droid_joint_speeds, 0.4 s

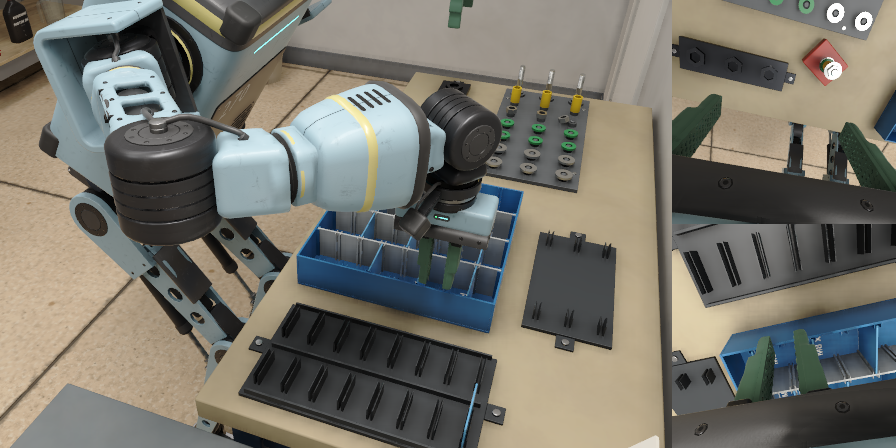R joints 133 53 -101 102 -83 88 -41, 516 -291 93, -1 0 -100, -100 1 1, 20. L joints 150 56 -92 115 -65 103 -118, 419 260 245, -1 0 -100, 0 -100 0, 110. Torso joints 361. Base. Camera 605 -908 631, -27 75 -60, 94 34 0

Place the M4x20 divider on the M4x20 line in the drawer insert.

[-0.07, 0.10, 0.04, -0.62, -0.04, 0.07, -0.70, 0.82, 0.00, 0.00, 0.00, 0.00, 0.00, 0.00, 0.00, 0.00, -0.001, 0.000, 0.000, 0.000]
